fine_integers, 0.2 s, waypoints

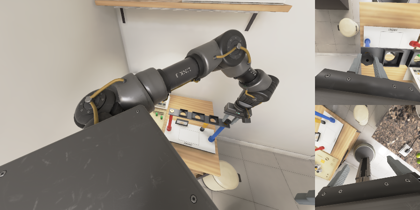R 352 -160 536, 0 0 -100, 0 -100 0, 110. L 635 132 295, 0 0 -100, -52 85 0, 35. Base. Head 58 49. Camera 92 66 833, 35 56 -75, 85 -53 0
35186,-16034,53571,-31405,-6,8,11000,63512,13211,29513,-8488,30234,-23,3457,0,0,0,10083,8483

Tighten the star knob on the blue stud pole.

35194,-16026,53574,-31404,-4,7,11000,63522,13210,29498,-8480,30234,-9,4957,-6,9,-5,10065,8487
